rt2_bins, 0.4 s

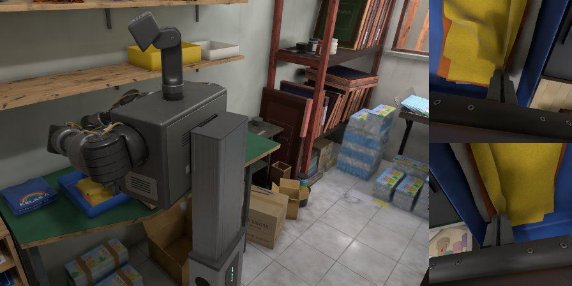R 656 -146 33, 12 -4 -99, 29 96 0, 3. L 465 -88 30, 12 -4 -99, -29 -96 0, 3. Base. Camera -481 720 895, 42 -78 -46, -88 -48 2

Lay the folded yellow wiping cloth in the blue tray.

0 127 126 127 128 128 128 195 127 125 129 128 128 128 195 128 128 128
